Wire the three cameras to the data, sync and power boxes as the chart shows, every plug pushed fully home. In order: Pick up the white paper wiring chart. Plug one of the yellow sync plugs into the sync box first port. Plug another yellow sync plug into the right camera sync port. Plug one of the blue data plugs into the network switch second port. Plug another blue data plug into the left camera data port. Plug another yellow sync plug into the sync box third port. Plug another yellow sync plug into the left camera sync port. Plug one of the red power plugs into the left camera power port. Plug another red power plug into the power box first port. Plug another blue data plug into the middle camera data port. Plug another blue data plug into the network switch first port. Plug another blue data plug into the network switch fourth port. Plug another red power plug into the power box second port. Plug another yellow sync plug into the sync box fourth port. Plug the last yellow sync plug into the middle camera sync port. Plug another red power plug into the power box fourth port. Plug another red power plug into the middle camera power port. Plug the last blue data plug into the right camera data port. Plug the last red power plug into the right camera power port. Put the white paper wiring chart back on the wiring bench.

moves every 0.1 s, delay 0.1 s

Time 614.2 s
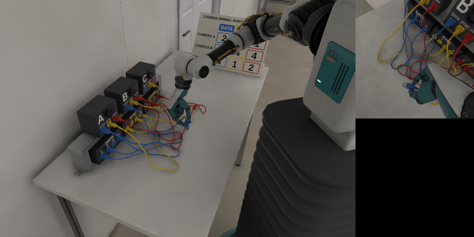C538 R513658451547582468415552508003t516535623i516560625m507545563r490543556l478542550e588580498

R510495511 B504508488
R507495512501500500500 B506515480
R506494507 B512529463
R506493497502501500500 B517542447
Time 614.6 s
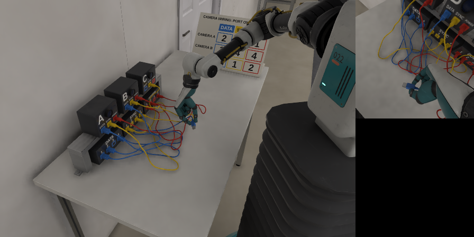C538 R518658455546582465416552511003t515535623i516560625m507545563r490543556l478542550e594577493

R506492493 B519550438
B519552436
B517549440
B514538452
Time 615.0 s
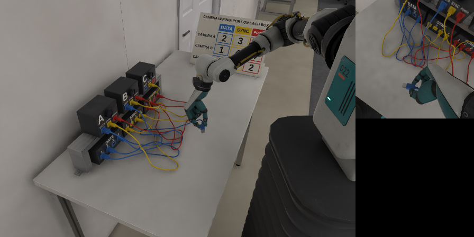C538 R528657444539582459419552527003t515535623i516560625m507545563r490543556l478542550e610577472

Rt503506499 B509524468
B504510486
hold
hold
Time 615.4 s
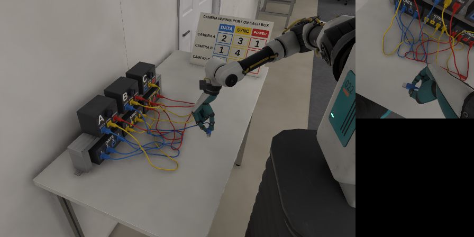C538 R531658442536582455422552533004t517534624i516560625m507545563r490543556l478542550e614576465

Rt500507498i501493498
R508493498501500500500
hold
R506495501
